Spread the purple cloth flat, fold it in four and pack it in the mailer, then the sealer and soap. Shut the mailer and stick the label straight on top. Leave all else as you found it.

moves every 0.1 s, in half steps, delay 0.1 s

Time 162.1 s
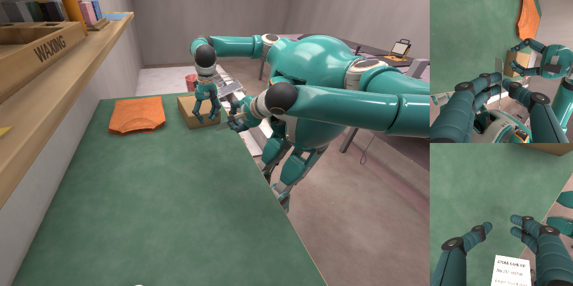C539 R492607423500600500580500559030t500476646i512523647m488523646e488558496 L517591393463564567469423556000t500509645i512492646m488493645e609551329

B499492498
B498491498
B498491498
B498491498
B498490498
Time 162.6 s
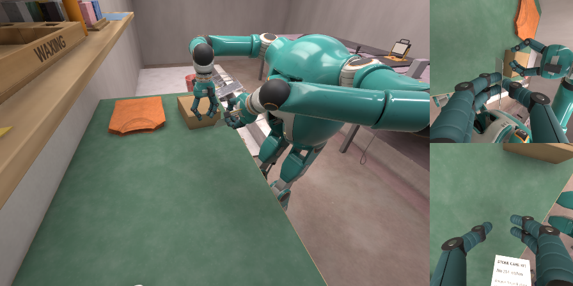C539 R490607428500600500581500559030t500476646i512523647m488523646e487558501 L514591398464564567469424557000t500509645i512492646m488493645e607551333

B498490498
B498491498
B499491497
B499492498
B499493498
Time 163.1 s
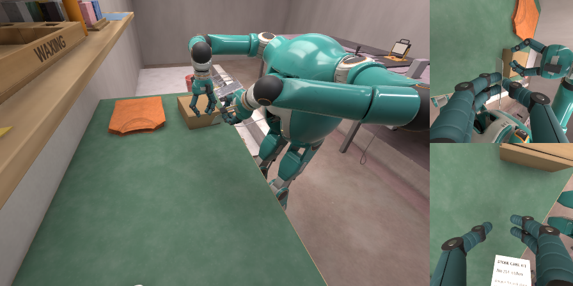C539 R488607434500600500581500558030t500476646i512523647m488523646e486558507 L512591404464564568470424557000t500509645i512492646m488493645e604551338

B499494499
B499495499
B499497499
hold
B500499500
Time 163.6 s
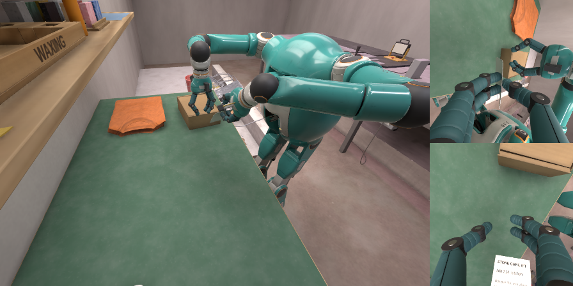C539 R487607437500600500582500558030t500476646i512523647m488523646e485558511 L511591407465565568470424557000t500509645i512492646m488493645e602551341

B500498500
B499497499
B499495499
B499494499
B499493498
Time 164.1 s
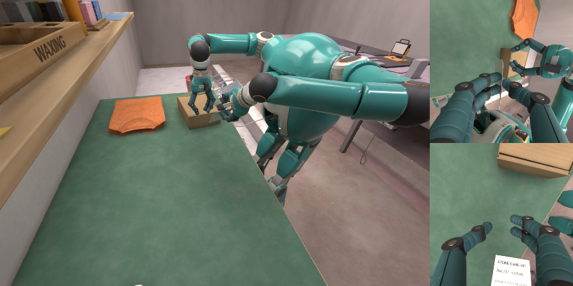C539 R487607439500600500582500557030t500476646i512523647m488523646e484558512 L511591408465564568470424557000t500509645i512492646m488493645e601551343

B498492498
B498491498
B498490498
B498490497
B498490497
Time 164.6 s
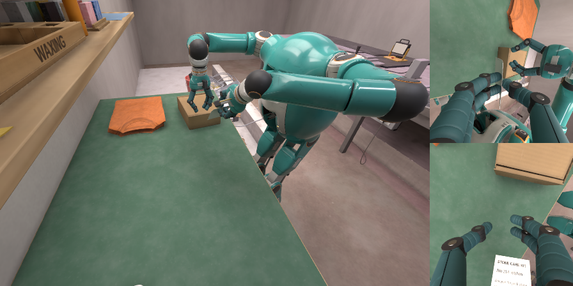C539 R485607445500600500582500557030t500476646i512523647m488523646e483558518 L509591414465564568471424557000t500509645i512492646m488493645e599551347

B498490498
B499491498
B499492498
B498493498
B498493498
